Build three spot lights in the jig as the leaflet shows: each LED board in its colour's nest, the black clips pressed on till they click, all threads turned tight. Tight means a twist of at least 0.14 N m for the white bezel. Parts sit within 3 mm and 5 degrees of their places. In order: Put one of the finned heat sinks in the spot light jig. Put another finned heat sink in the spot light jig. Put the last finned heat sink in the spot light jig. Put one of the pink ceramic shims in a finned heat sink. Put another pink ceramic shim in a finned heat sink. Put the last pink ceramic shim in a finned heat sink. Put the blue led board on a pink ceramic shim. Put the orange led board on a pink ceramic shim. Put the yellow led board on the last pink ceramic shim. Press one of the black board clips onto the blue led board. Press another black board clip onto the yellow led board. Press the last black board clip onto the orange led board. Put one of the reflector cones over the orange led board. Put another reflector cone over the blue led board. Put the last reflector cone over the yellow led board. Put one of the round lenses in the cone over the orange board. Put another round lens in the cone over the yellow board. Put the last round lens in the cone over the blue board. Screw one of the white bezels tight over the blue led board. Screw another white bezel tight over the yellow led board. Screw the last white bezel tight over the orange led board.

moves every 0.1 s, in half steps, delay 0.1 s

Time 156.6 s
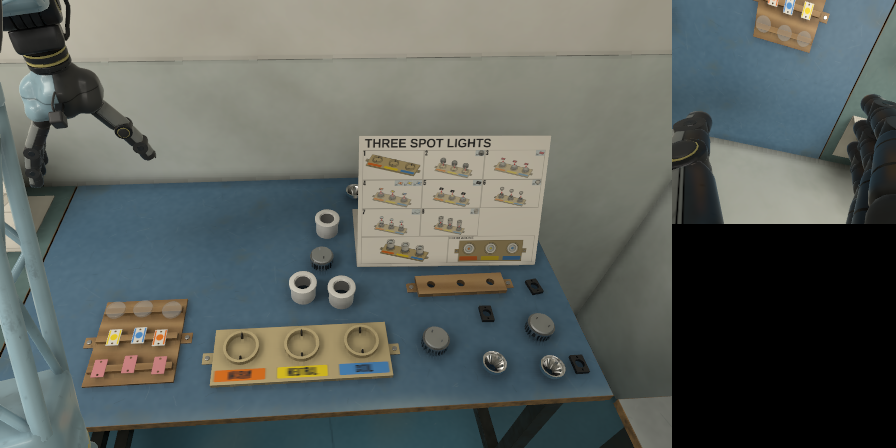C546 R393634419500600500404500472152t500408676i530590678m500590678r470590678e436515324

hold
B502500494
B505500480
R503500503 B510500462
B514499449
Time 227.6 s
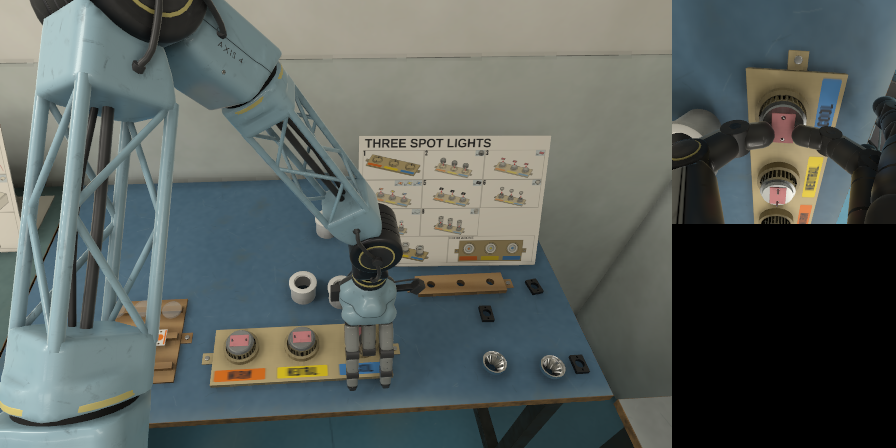C546 R516704375500600500508500400016t500478658i530600673m500518660r470600674e453539362

R500510500
R500510500
R500508498
R500500500
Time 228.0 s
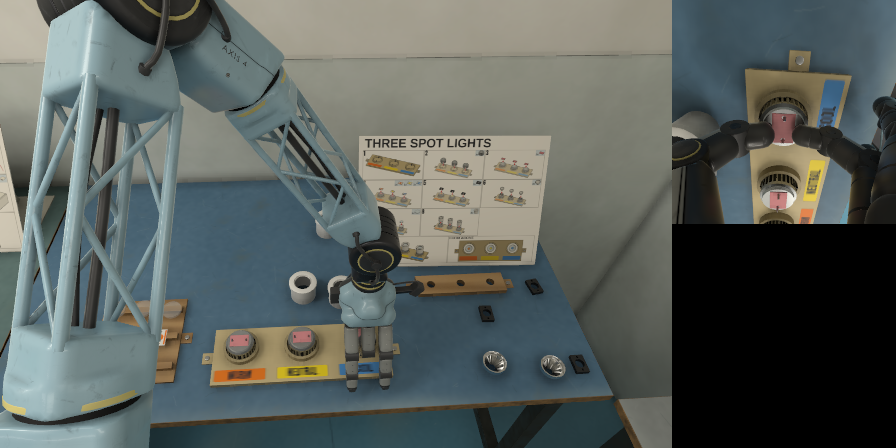C546 R516706376500600500508500400016t500478658i530600673m500518660r470600674e454540363

hold
R500500500
hold
hold
hold
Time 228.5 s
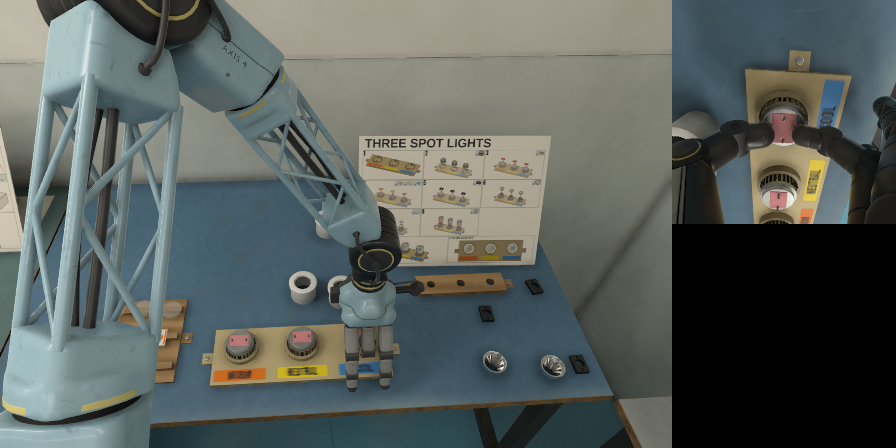C546 R516706376500600500508500400016t500478658i530600673m500518660r470600674e454540363

R500500498t500502499m500498499
Rt500501500m500499500
Rt500499500m500501500
hold
Rt500498500m500502500
Rt500498500m500502500
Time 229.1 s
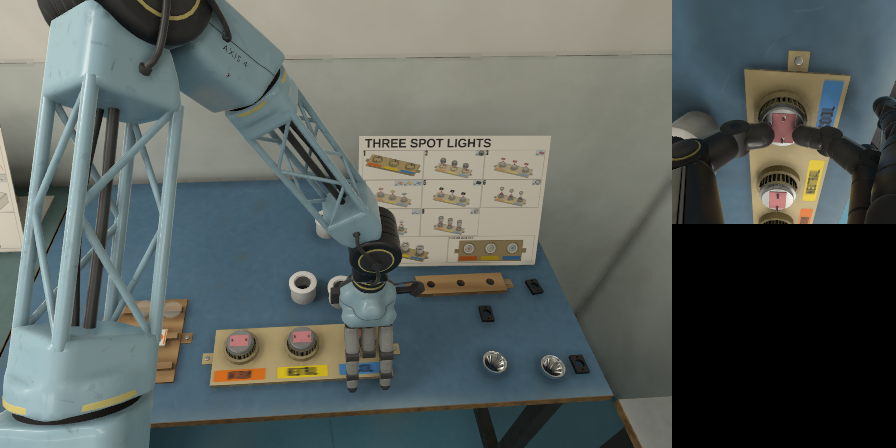C546 R516706375500600500508500400017t500478658i530600673m500518660r470600674e454540363

Rt500496500m500503500
Rt500496500
Rm500502500
Rt500499500
hold
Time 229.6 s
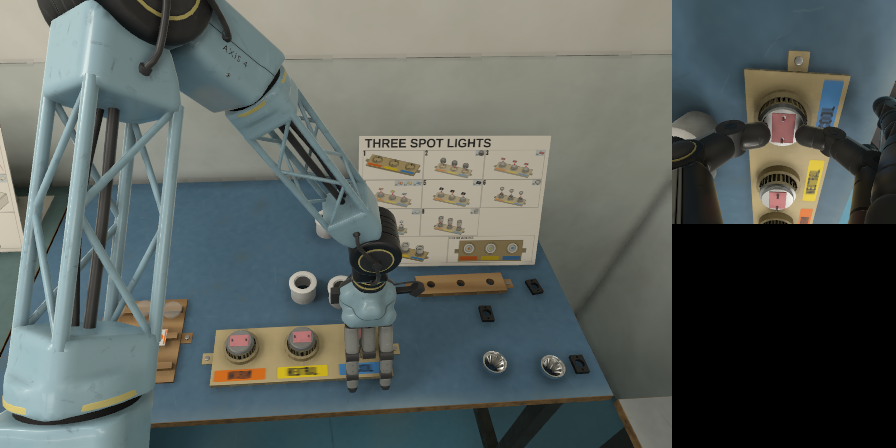C546 R516706375500600500508500400024t500474658i530600673m500522660r470600674e454540363

hold
R500490500m500501500
R496478499
R484460500500494498500i500510494m500501500r500510494
R461450500500486498500i500514492r500516490
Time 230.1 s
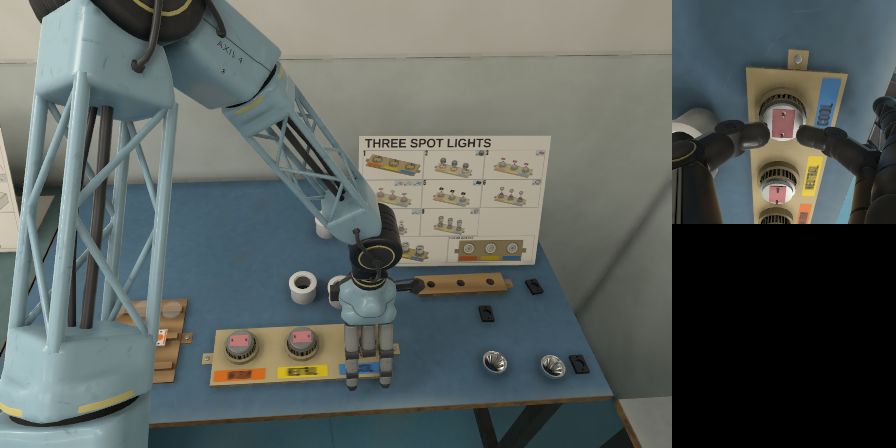C546 R516703375500600500508500400025t500474658i530600673m500523660r470600674e453538362

R419460502500470500500i500515491r500516489
R384478502498454500500i500512492r500514490
R365492503498446500500i500511492r500510492
R359498502498444500500r500507494
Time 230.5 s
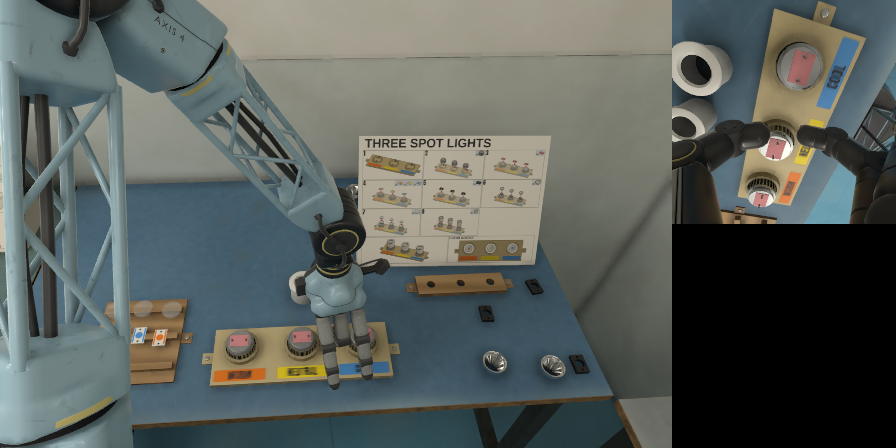C546 R498696376501600500533500406026t500474658i530618663m500523660r470620661e442529353

R360500500500444500500i500505496
R361502502500444500500i500502498r500503497
R361500502500444500500r500504496
R361500502498444500500
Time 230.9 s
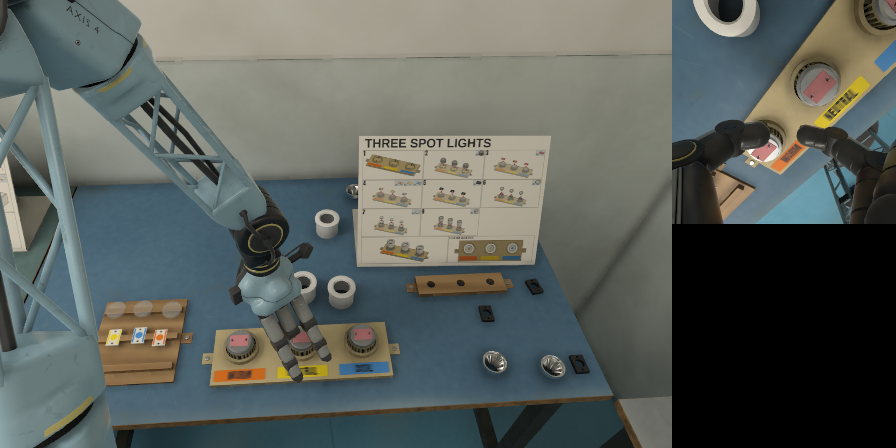C546 R469696376502600500567499426026t500474658i530624658m500523660r470621660e430523343

R359500502498444501500i500502498r500505496
R362500500498446501500
R362500500500446502500r500503497
R361500502500444500500i500504497
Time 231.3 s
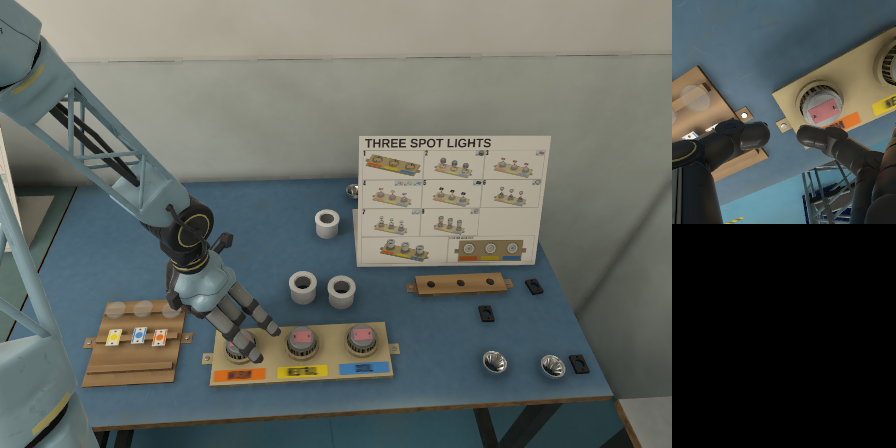C546 R441696376503600500591498458026t500474658i530622659m500523660r470625657e416522336

R361502502500444500500
R366510501498448500500i500502498
R388530501498456501500
R419548502500468502500
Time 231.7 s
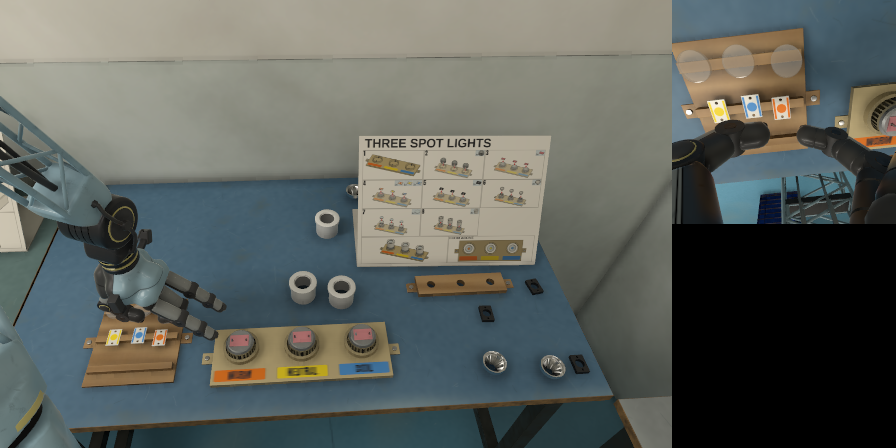C546 R413697376504600500600496496026t500474658i530625657m500523660r470625657e401523328

R458552502500484502500
R486546499
R500532500501500502500
R501518502
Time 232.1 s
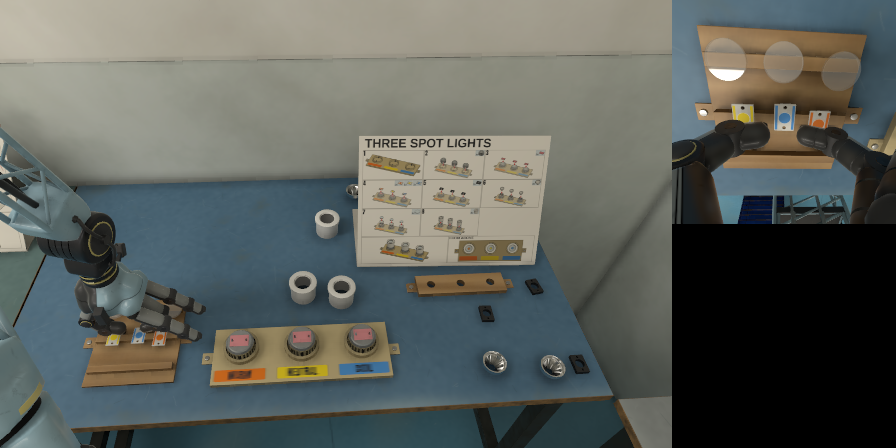C546 R404707376504600500600496507026t500474658i530625657m500523660r470625657e395530334

R502506500
hold
hold
hold
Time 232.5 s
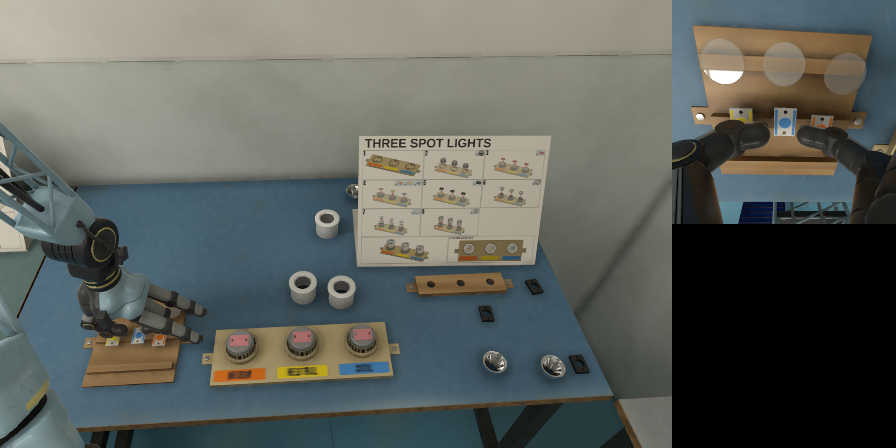C546 R404709377503600500600497507026t500474658i530625657m500523660r470625657e397531337

R502502500
R502506500
R501510502
R501510502
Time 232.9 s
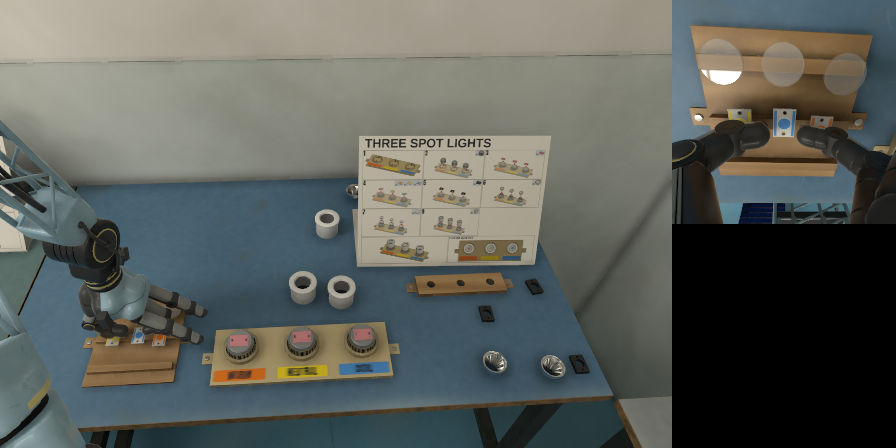C546 R405710377503600500600497507026t500474658i530625657m500523660r470625657e397531337

R502510500
R502510500
R500510500
R500508500
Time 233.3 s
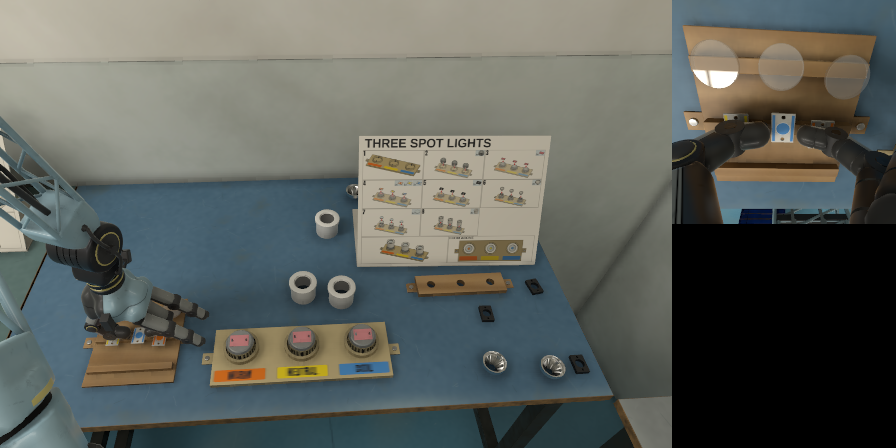C546 R405712377503600500600497507026t500474658i530625657m500523660r470625657e397533339

R500506498
R502498499t500500501
hold
R500500500
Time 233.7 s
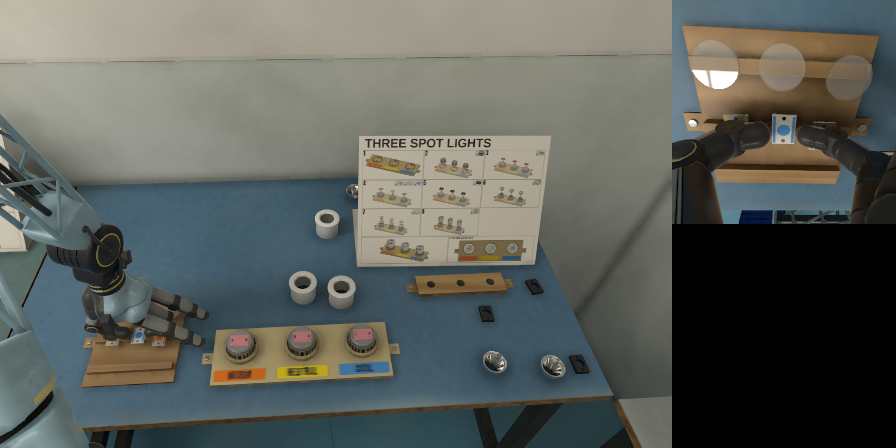C546 R405712377502600500600498507025t500474657i530625657m500523660r470625657e398533340

hold
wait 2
Rt500503500m500497500
Rt500505500m500495500
hold
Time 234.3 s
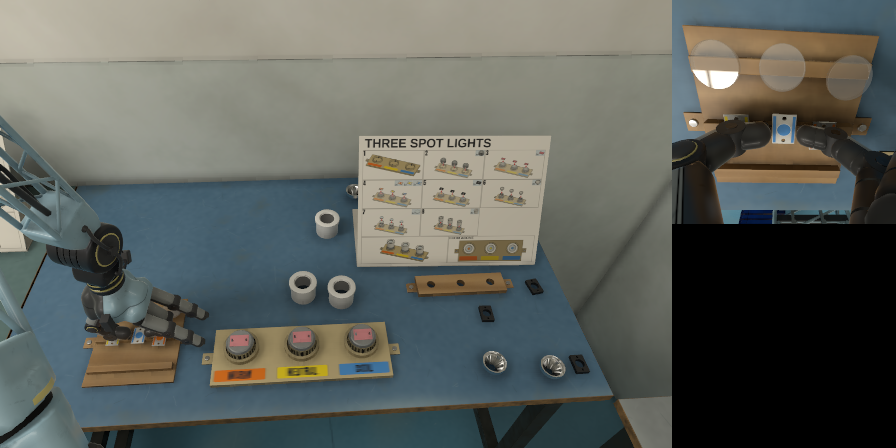C546 R405712377503600500600497507023t500475658i530625657m500522660r470625657e397533340

Rt500504500m500495500
Rt500499500m500499500
Rt500500499i500498502m500497498r500498502
Rt500501499i500493506m500495497r500493506
hold
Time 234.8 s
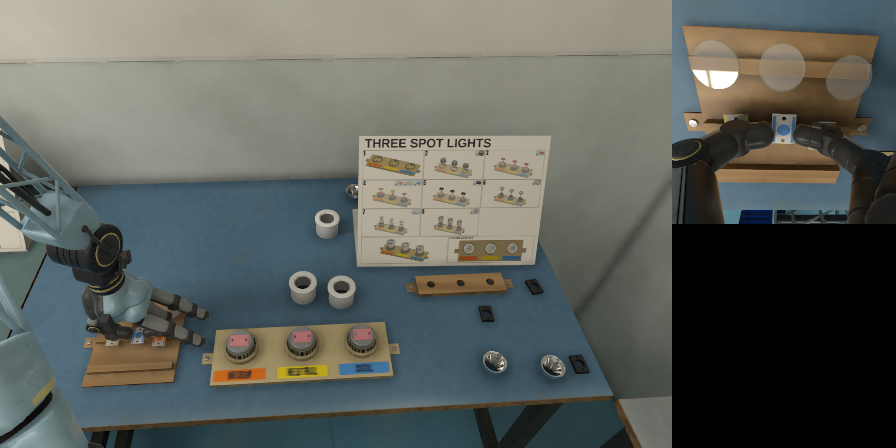C546 R405712377503600500600497507017t500478658i530625657m500519660r470625657e397533340

Rt500503499i500493506m500495498r500492506
R500502500i500492506r500492506
Ri500492506r500492506
Rr500492505
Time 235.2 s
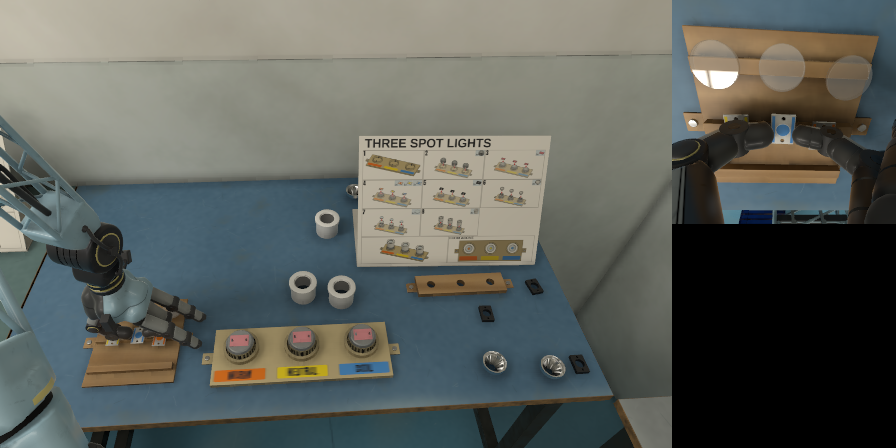C546 R405712377503600500600497507017t500478657i530617664m500519660r470616664e397533340

Ri500494504r500492505
Ri500495503r500492505
Rr500492504
Ri500496502r500494503
